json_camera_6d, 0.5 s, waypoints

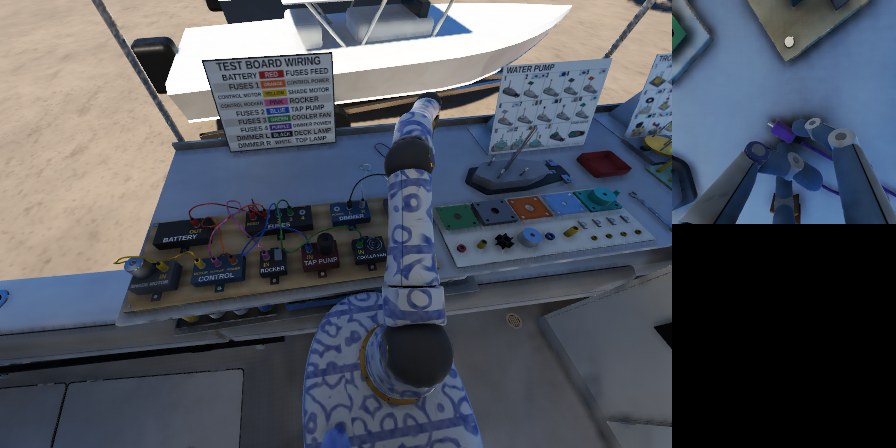R 287 -164 889, 10 69 72, -55 -56 62, 29, tips 0 28 102, 17 10 147, -17 10 147. Base. Head -8 55. Camera 650, 0 -58 -82
{"arm": {"position": [0.287, -0.164, 0.889], "rotation": [-0.831, 0.452, -0.324, -0.547, -0.563, 0.619], "gripper": 0.029, "thumb": [0.000, 0.028, 0.102], "index": [0.017, 0.010, 0.147], "middle": [-0.017, 0.010, 0.147]}, "base": [0.000, 0.000, 0.000], "head": [-0.141, 0.958]}

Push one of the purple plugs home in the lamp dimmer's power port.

{"arm": {"position": [0.287, -0.164, 0.889], "rotation": [-0.831, 0.453, -0.322, -0.547, -0.565, 0.618], "gripper": 0.005, "thumb": [0.000, 0.028, 0.103], "index": [-0.001, -0.001, 0.136], "middle": [0.000, 0.000, 0.139]}, "base": [0.000, 0.000, 0.000], "head": [-0.141, 0.955]}
